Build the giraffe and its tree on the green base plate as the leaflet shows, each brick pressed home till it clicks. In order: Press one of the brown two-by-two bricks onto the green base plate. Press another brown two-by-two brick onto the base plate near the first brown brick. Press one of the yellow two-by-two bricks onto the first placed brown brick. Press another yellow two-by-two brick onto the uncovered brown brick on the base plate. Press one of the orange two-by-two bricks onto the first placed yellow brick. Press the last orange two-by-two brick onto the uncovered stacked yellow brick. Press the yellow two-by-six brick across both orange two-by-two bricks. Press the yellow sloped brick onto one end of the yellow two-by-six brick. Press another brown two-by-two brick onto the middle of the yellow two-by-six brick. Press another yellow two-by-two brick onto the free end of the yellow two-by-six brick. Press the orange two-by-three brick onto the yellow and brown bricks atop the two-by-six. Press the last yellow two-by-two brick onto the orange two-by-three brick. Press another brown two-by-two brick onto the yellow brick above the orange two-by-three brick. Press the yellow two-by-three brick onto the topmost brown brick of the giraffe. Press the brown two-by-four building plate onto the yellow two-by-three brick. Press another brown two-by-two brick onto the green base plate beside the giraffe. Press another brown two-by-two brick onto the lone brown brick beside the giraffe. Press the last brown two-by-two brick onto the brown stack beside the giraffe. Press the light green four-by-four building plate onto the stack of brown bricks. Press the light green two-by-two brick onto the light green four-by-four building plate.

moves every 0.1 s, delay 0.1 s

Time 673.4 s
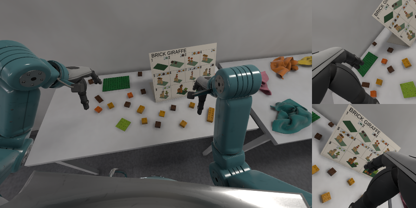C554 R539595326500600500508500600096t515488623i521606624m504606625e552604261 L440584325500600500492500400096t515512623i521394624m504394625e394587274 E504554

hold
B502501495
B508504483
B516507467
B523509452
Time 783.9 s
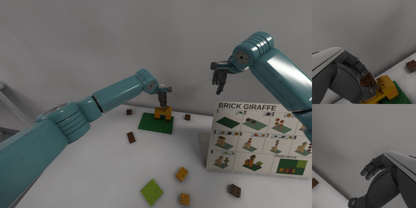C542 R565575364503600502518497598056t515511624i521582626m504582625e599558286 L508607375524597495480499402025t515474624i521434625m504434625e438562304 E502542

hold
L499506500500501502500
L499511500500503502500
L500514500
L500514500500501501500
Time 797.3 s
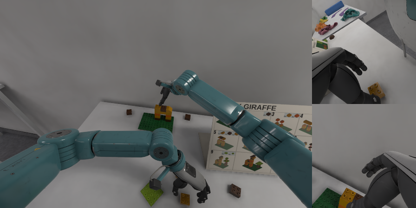C542 R508597374460591510518497598075t515502624i521592626m504592626e571571293 L524624277495597476402500520061t515492624i521415626m504415626e431580296 E502542

R538462488500498494500
R541467487500498494500
R544469487500498494500
R546473486499498494500
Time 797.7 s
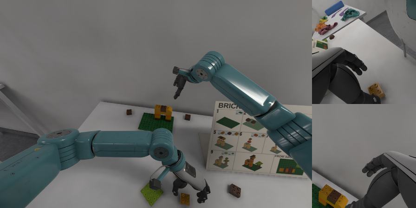C542 R524582369468594510514495599078t515500624i521593626m504593626e584563292 L524624277495597476402500520061t515492624i521415626m504415626e431580296 E502542

R547475486499498495500
R547479485500497495500
R548481485500497494500e533486482
R550483485499498494500e532485480
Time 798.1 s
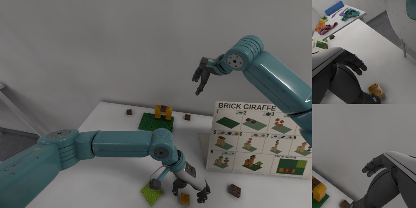C542 R544572362475597509510494599078t515500624i521593626m504593626e598558286 L524624277495597476402500520061t515492624i521415626m504415626e431580296 E502542

R550484484499498494500
R550487484499498494500
R551488484499498495500
R552490484499498495500
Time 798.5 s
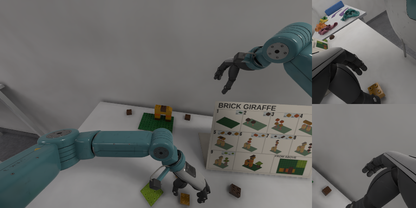C542 R563566356483598507507494600078t515500624i521593626m504593626e611553277 L524624277495597476402500520061t515492624i521415626m504415626e431580296 E502542

R552491484500498494500
R551492484500498494500
R551493484499498494500
R552495484499498494500
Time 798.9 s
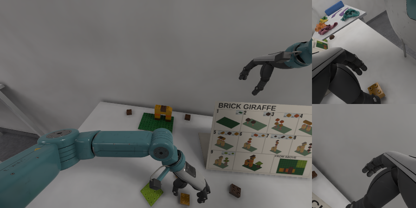C542 R588561348491599507503494600078t515500624i521593626m504593626e620550265 L524624277495597476402500520061t515492624i521415626m504415626e431580296 E502542

R552496484499498494500
R552498484499498494500
R552499484499498495500
R552500484499498495500
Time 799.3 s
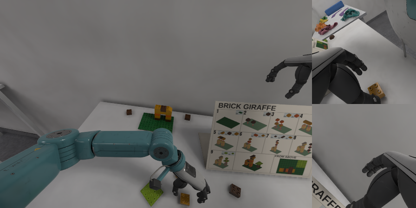C542 R607560342499600505500495600078t515500624i521593626m504593626e626546254 L524624277495597476402500520061t515492624i521415626m504415626e431580296 E502542

R552501484500499494500
R552503484500499494500
R552504483499498494500
R552506484499498494500
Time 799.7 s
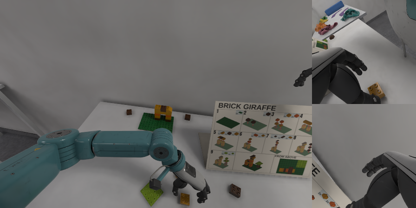C542 R632561334507600505497496600078t515500624i521593626m504593626e630543244 L524624277495597476402500520061t515492624i521415626m504415626e431580296 E502542

R552508484499498494500
R552510484499499494500
R551512484499499494500
R549516484499498494500
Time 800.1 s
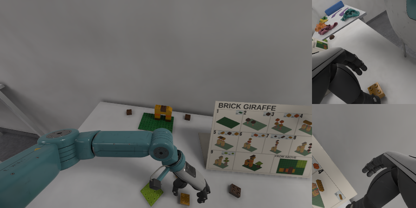C542 R655564327515599503494497600078t515500624i521593626m504593626e631541238 L524624277495597476402500520061t515492624i521415626m504415626e431580296 E502542

R546519486499498494500
R537520489499499494500
R526518492499499496500
R514511495
